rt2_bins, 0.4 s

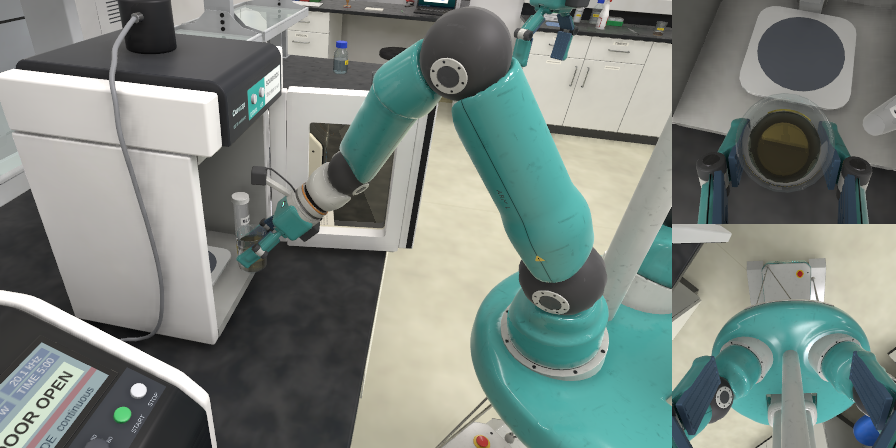R 304 11 1266, 0 0 -100, 0 -100 0, 96. L 455 485 953, 41 59 -69, 82 -57 0, 52. Camera -169 746 1444, 68 -49 -54, -55 -83 5

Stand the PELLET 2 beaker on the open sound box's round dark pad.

0 128 128 128 128 128 128 0 164 166 124 128 129 118 141
